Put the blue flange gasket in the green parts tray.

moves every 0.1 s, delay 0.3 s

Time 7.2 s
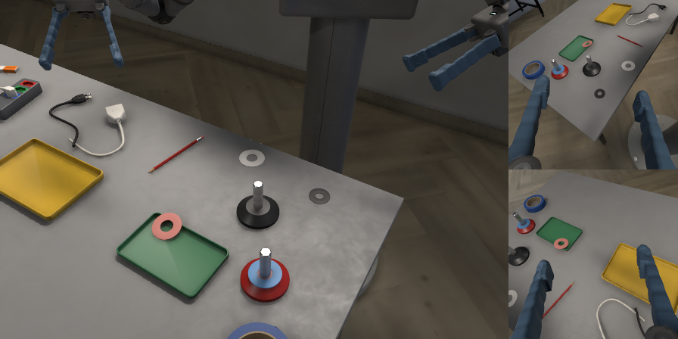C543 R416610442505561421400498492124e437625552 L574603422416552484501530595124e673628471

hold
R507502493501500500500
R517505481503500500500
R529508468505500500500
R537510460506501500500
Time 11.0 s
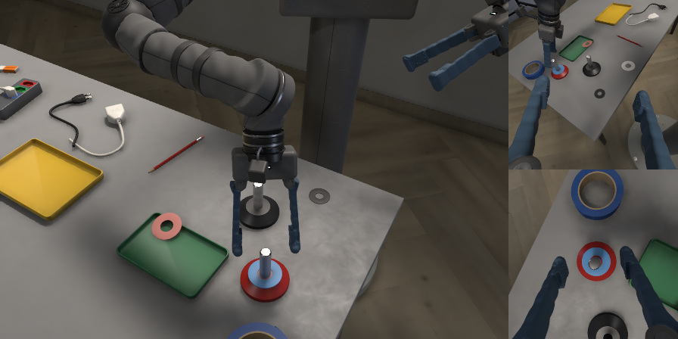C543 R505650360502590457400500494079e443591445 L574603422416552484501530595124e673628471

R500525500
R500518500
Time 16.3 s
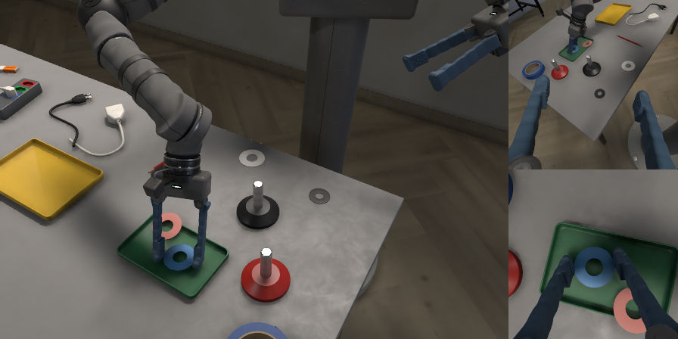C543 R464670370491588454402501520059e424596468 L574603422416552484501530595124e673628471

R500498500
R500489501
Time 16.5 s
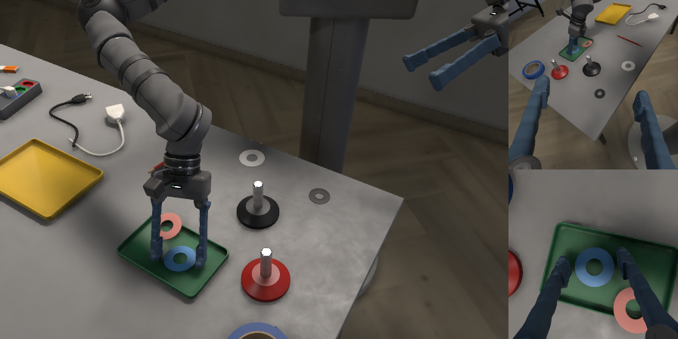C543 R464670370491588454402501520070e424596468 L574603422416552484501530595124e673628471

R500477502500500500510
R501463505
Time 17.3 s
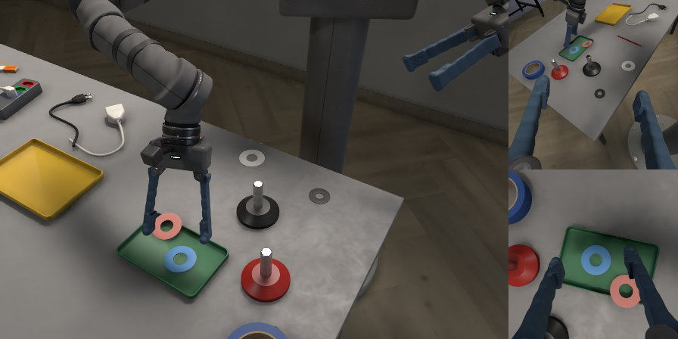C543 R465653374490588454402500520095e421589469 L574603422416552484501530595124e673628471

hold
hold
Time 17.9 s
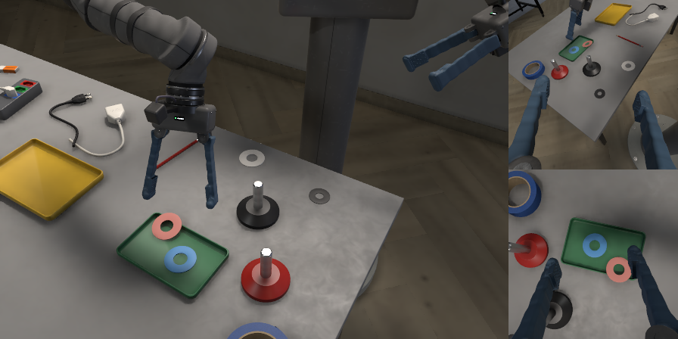C543 R467642382490588454402499520100e416583473 L574603422416552484501530595124e673628472

hold
hold
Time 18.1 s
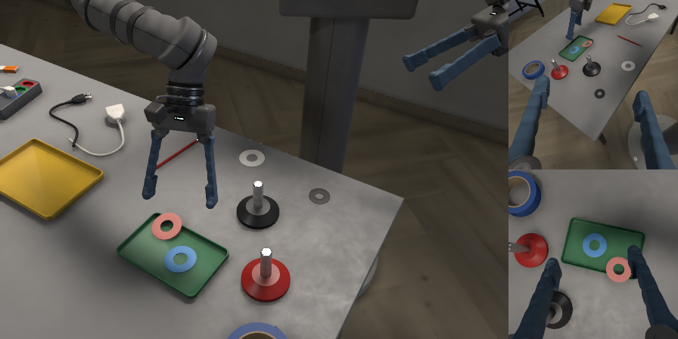C543 R467642382490588454402499520100e416583473 L574603422416552484501530595124e673628471

hold
hold
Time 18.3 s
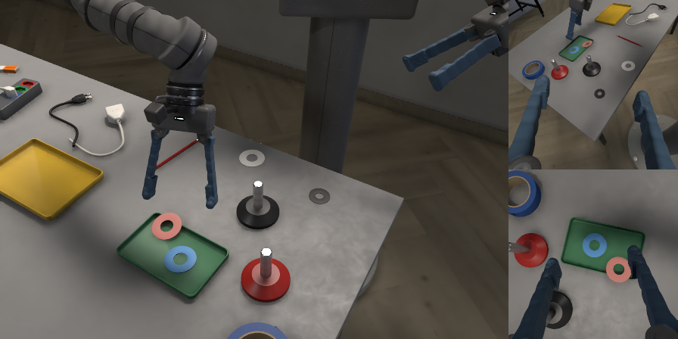C543 R467642382490588454402499520100e416583473 L574603422416552484501530595124e673628471

hold
hold
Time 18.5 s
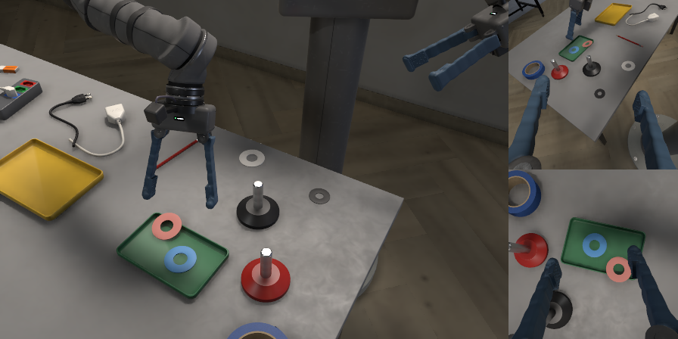C543 R467642382490588454402499520100e416583473 L574603422416552484501530595124e673628471

done
